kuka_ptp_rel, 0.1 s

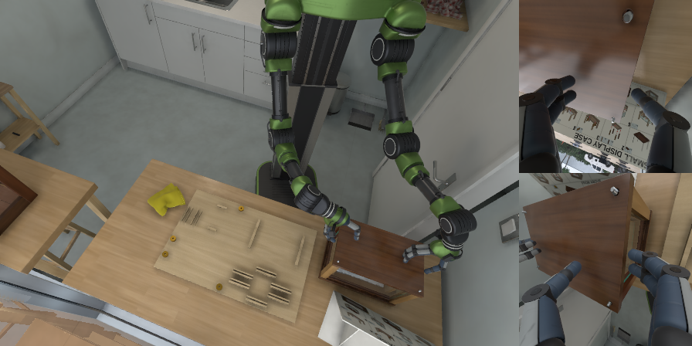R joints -12 28 81 60 -66 109, 703 50 1071, 32 46 -83, -18 -83 -53, 67, tips 0 -44 145, 12 40 147, -12 41 147. L joints 10 50 53 -11 -76 -116, 799 311 1063, 19 -38 -90, 41 87 -28, 80, tips 0 47 146, 12 -50 146, -12 -50 146. Torso joints 716. Base. Camera 1062 -332 2038, -55 5 -83, 1 100 6

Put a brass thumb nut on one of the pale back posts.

R: GRIP(69.6)
R: SET_index({index_x 0.0, index_y 1.0, index_z 0.5})
L: GRIP(84.2)
